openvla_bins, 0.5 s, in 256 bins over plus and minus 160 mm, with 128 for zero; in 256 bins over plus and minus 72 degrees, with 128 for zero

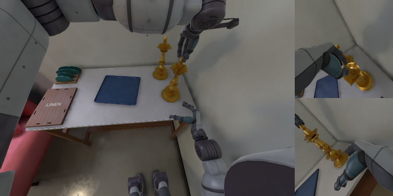R 201 79 626, -66 -35 66, 73 -52 45, 119, tips 21 -14 152, 30 130 154, 6 130 155. L 189 -223 522, -1 57 83, 0 83 -57, 19, tips 27 -38 153, 33 -73 153, 8 -81 155. Camera 650, 0 -57 -82

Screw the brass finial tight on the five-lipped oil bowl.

129 128 128 128 128 128 255 128 128 128 128 128 128 128 128 128 96 154 71 128 128 128 128 125 143 128 128 110 129 129 113 128
